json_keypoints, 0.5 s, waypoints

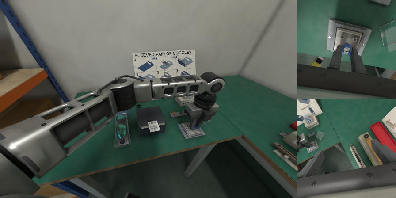R 342 -440 373, 66 11 -75, 19 -98 3, 110. L 443 -106 46, -6 -3 -100, 46 -89 0, 21. Base. Head 15 38. Camera 123 22 412, 76 20 -61, 26 -97 0
{"right": {"points": [263.6, -453.3, 462.7, 330.1, -376.6, 371.4, 354.7, -504.2, 374.8]}, "left": {"points": [449.8, -101.7, 165.2, 452.1, -123.7, 45.5, 433.2, -87.6, 45.5]}, "base": [0.0, 0.0, 0.000], "head": [0.262, 0.662]}

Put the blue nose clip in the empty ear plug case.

{"right": {"points": [263.5, -453.4, 462.6, 330.0, -376.7, 371.3, 354.6, -504.3, 374.7]}, "left": {"points": [448.3, -101.5, 158.1, 449.6, -121.7, 38.3, 432.5, -89.0, 38.3]}, "base": [0.1, -0.1, 0.000]}
